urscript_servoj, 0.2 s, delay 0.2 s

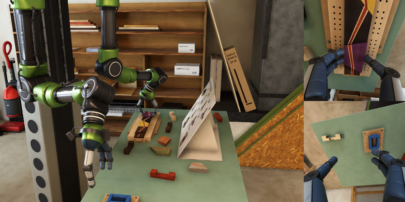R joints 10 -12 115 -36 -80 -114, 418 -344 183, 10 -1 -100, -26 96 -4, 83, tips 0 -50 145, 12 49 146, -12 49 147. L joints 73 -11 91 -31 -103 -53, 109 487 41, 2 2 -100, -94 -35 -3, 45, tips 0 31 145, 12 -31 147, -12 -31 146. Torso joints 845. Base. Camera 929 -946 650, -46 83 -31, 88 48 -1
servoj([0.1740, -0.2103, 2.0088, -0.6284, -1.3953, -1.9947]) # right
rq_move(88) # right
set_thumb([0.000, -0.050, 0.145]) # right
set_index([0.012, 0.049, 0.146]) # right
set_middle([-0.012, 0.049, 0.147]) # right
servoj([1.2674, -0.1870, 1.5884, -0.5387, -1.8059, -0.9249]) # left
rq_move(165) # left
set_thumb([0.000, 0.031, 0.145]) # left
set_index([0.012, -0.031, 0.147]) # left
set_middle([-0.012, -0.031, 0.146]) # left
set_torso([0.845])
set_base([0.000, 0.000, 0.0000])

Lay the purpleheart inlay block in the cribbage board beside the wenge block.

servoj([0.1729, -0.2101, 2.0088, -0.6291, -1.3961, -1.9940]) # right
set_thumb([0.000, -0.050, 0.146]) # right
set_index([0.012, 0.050, 0.146]) # right
set_middle([-0.012, 0.050, 0.147]) # right
servoj([1.2621, -0.1587, 1.5426, -0.5416, -1.8174, -0.9255]) # left
rq_move(195) # left
set_thumb([0.000, 0.015, 0.141]) # left
set_index([0.012, -0.017, 0.144]) # left
set_middle([-0.012, -0.018, 0.143]) # left
